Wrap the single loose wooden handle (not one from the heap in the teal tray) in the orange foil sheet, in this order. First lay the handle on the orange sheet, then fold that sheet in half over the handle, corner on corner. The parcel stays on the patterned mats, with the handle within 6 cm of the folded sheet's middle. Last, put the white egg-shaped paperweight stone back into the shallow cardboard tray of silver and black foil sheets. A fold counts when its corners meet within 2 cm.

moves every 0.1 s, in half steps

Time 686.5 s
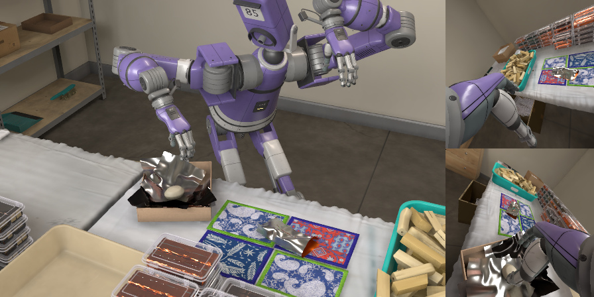C531 R464710606500600500562500422071t515504625i521590626m504590625r488591622e414673688 L580662629500600500465500594096t515512623i521394624m504394625r487393622e638643673

hold
hold
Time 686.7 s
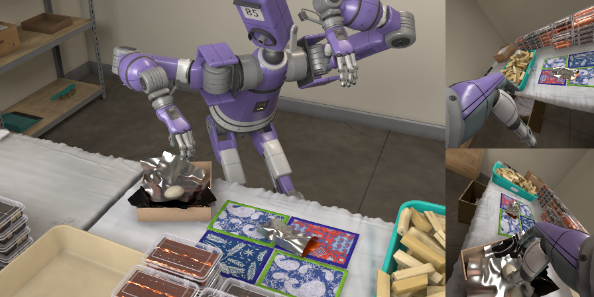C531 R464710606500600500562500422071t515504625i521590626m504590625r488591622e414673688 L580662629500600500465500594096t515512623i521394624m504394625r487393622e638643673

done
